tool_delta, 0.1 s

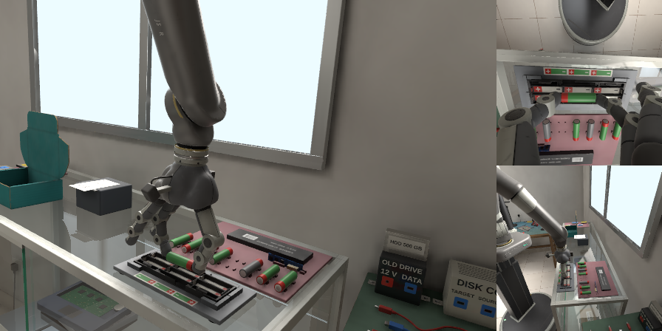R -101 292 602, -5 100 3, -83 -6 56, 61, tips 0 -44 175, 30 106 171, 0 40 178, -30 106 171. Base. Camera 352, 2 19 98, 100 -8 0

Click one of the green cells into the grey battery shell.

R501500507500500501485t500504500i500500500m500494499r500500500 B500500500
